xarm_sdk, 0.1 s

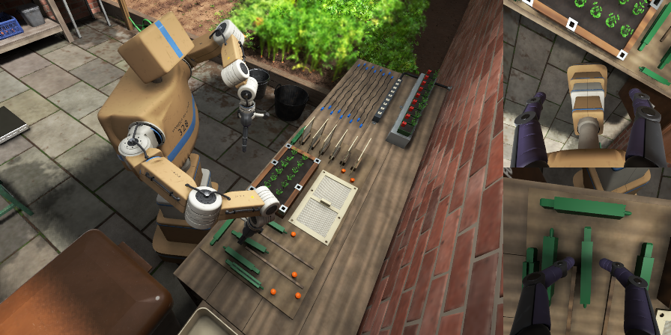R 382 -359 78, -23 11 -97, 43 90 0, 38, tips 0 -28 146, 0 27 146. L 347 -9 288, 0 0 -100, 0 -100 0, 126, tips 0 75 146, 0 -74 147. Base. Camera 403 -785 1073, -2 61 -79, 100 8 4
right.set_servo_cartesian([381.6, -358.9, 78.2, -179.9, -15.0, 154.4])
right.set_gripper_position(258)
right.move_thumb(0.0, -28.0, 146.5)
right.move_index(0.0, 26.8, 146.4)
left.set_servo_cartesian([346.8, -8.7, 288.5, -179.9, 0.1, 0.0])
left.set_gripper_position(850)
left.move_thumb(0.0, 74.6, 146.0)
left.move_index(0.0, -74.1, 146.5)
base.move(0.0, 0.0, 0.0)

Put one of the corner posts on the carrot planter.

right.set_servo_cartesian([380.9, -358.3, 78.6, -180.0, -15.0, 154.4])
right.set_gripper_position(262)
right.move_thumb(0.0, -27.9, 146.5)
right.move_index(0.0, 27.4, 146.7)
left.set_servo_cartesian([346.8, -8.6, 288.4, -180.0, 0.1, 0.0])
